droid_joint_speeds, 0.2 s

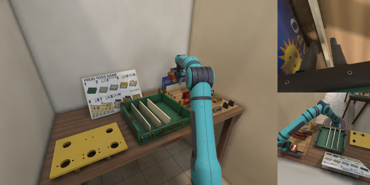R joints 33 31 65 0 83 -121, 821 -486 878, 0 0 -100, -100 2 0, 27. Base. Camera -72 333 1354, 83 -36 -43, -43 -90 -6

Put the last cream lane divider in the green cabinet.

[0.00, 0.00, 0.00, 0.00, 0.01, 0.00, 0.97, 0.000, 0.000, 0.00]
